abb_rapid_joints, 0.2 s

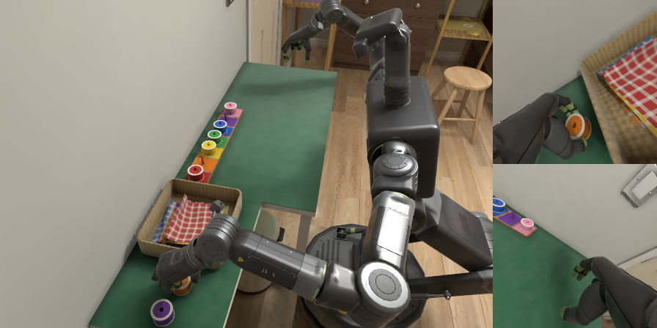R joints 126 93 -72 124 87 -94 38, 400 -410 973, 1 0 -100, 99 -14 1, 59, tips 15 9 125, 24 84 125, 6 84 125, -10 40 66, -22 39 60. L joints 90 83 -66 92 77 -65 20, 542 525 843, 0 0 -100, -99 -17 0, 41, tips 15 -19 124, 24 -74 125, 6 -75 125, -9 -40 59, -21 -40 54. Torso joints 131. Base. Camera 290 914 1598, 17 -73 -67, -97 -23 -1
T_ROB_R: MoveAbsJ [125.5,92.5,-72.3,123.9,87.4,-93.7,37.7], vmax, fine, tool0;
T_ROB_R: g_MoveTo 59.4;
T_ROB_R: Set_thumb [14.8,9.5,124.5];
T_ROB_R: Set_index [24.0,83.8,125.5];
T_ROB_R: Set_middle [6.4,83.9,125.4];
T_ROB_R: Set_ring [-9.9,39.8,65.6];
T_ROB_R: Set_little [-21.6,39.3,59.8];
T_ROB_L: MoveAbsJ [89.7,83.1,-65.6,92.1,76.5,-65.0,19.8], vmax, fine, tool0;
T_ROB_L: g_MoveTo 41.1;
T_ROB_L: Set_thumb [15.3,-18.5,124.1];
T_ROB_L: Set_index [23.6,-74.5,125.1];
T_ROB_L: Set_middle [6.4,-74.8,125.2];
T_ROB_L: Set_ring [-9.5,-40.3,59.4];
T_ROB_L: Set_little [-21.0,-39.7,53.9];
Set_torso [131.2];
Set_base [0.0,0.0,0.0];

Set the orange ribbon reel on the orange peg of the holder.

T_ROB_R: Set_index [24.0,83.9,125.5];
T_ROB_R: Set_middle [6.4,84.0,125.4];
T_ROB_R: Set_ring [-9.9,39.6,65.3];
T_ROB_R: Set_little [-21.5,39.4,59.8];
T_ROB_L: MoveAbsJ [90.2,82.8,-65.2,91.7,76.6,-65.8,19.5], vmax, fine, tool0;
T_ROB_L: g_MoveTo 26.4;
T_ROB_L: Set_thumb [16.1,-30.0,122.2];
T_ROB_L: Set_index [22.9,-68.8,124.2];
T_ROB_L: Set_middle [6.3,-69.1,124.0];
T_ROB_L: Set_ring [-9.5,-40.3,57.3];
T_ROB_L: Set_little [-20.7,-39.8,53.2];
